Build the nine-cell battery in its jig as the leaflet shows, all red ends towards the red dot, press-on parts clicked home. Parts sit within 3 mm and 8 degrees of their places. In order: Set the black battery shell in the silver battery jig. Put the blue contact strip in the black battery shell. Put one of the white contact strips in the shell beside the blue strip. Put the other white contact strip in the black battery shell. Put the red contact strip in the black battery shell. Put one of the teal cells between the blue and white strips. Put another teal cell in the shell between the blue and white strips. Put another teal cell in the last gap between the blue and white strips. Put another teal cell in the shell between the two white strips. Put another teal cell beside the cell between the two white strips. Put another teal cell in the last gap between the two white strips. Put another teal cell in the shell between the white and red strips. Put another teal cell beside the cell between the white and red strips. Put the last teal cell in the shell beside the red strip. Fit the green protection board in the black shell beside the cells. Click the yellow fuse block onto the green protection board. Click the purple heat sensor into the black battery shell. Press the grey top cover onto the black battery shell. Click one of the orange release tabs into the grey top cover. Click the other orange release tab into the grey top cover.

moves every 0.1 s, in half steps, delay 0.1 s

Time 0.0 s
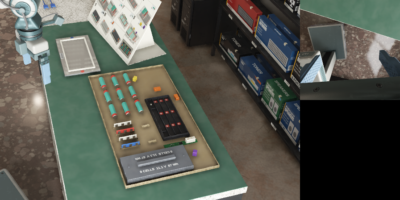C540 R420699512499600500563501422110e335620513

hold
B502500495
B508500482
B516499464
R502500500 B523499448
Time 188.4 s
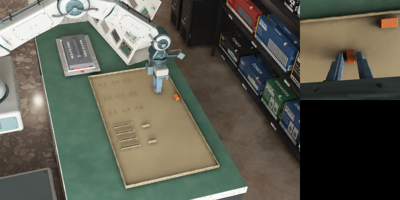C540 R514772585500600500529500404013e443665565

hold
R500496500
R498478500
R493460505
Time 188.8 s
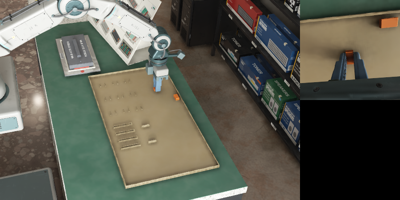C540 R514771585500600500529500404013e443665565

R466452527
R440458550
R423470566
R418482571
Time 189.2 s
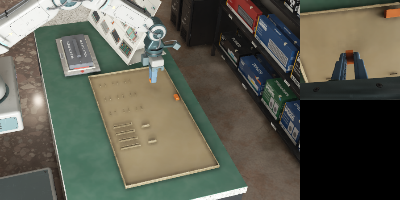C540 R508763591500600500529500404013e437656567

R416492571
R416496571
R416496571e462470528
R415496569
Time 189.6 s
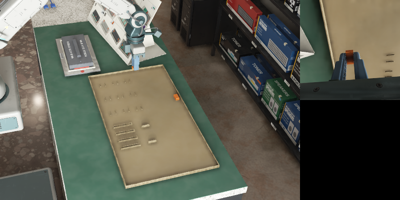C540 R490760606500600500529500404013e428648574

R415498569
R414500571
R414498571
R416498571
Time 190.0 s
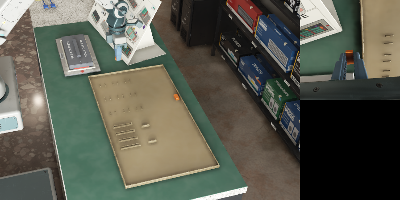C540 R472760620500600500529500404013e419642581

R416498571
R416498571
R416498571
R416498571
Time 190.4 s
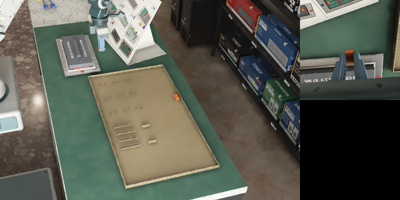C540 R452759637500600499529499404013e408640591

R416498571502500502500
R416496571
R415496569
R419498566
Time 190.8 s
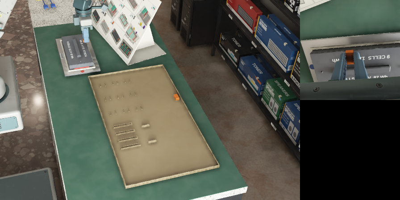C540 R434759652500600500529500404013e400639599

R437506553
R458512535
R481508516
hold
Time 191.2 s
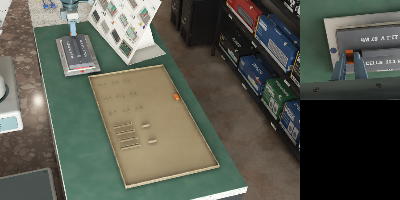C540 R422760662500600500529500404013e396641604

hold
hold
R500502500
R502504500
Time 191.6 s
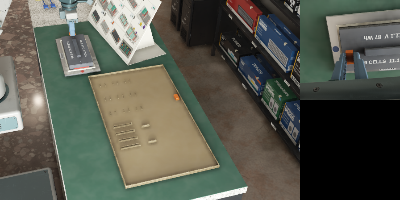C540 R422760662500600500529500404013e396641604

R504508499
R504510499
R500510500
R500510500
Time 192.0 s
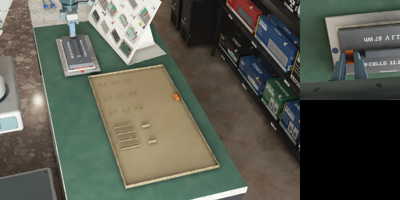C540 R423762662500600500529500404013e396642605

R500512500
R500512500
R500512500
R500516500
